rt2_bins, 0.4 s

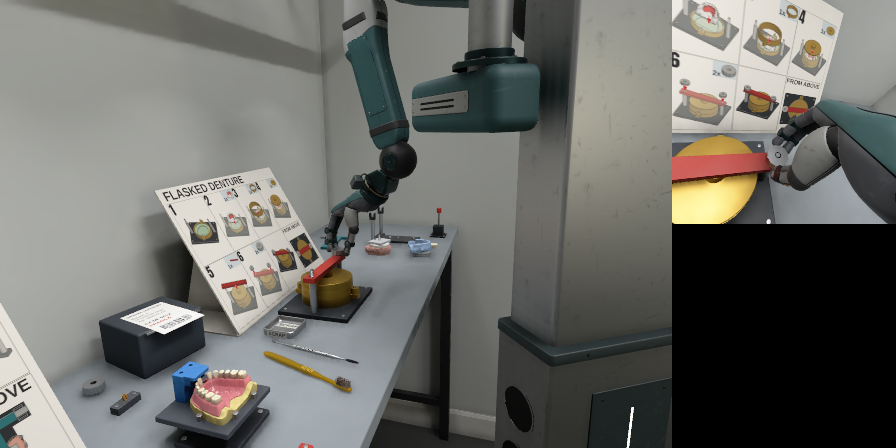R 332 287 100, -10 28 -95, 94 35 0, 22, tips 7 27 123, 25 65 126, 7 65 124. Base. Camera -580 498 364, 95 -22 -22, -23 -97 -4

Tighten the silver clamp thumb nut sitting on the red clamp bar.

0 128 128 128 128 128 128 148 132 121 129 127 134 128 128 135 129 128 128 128
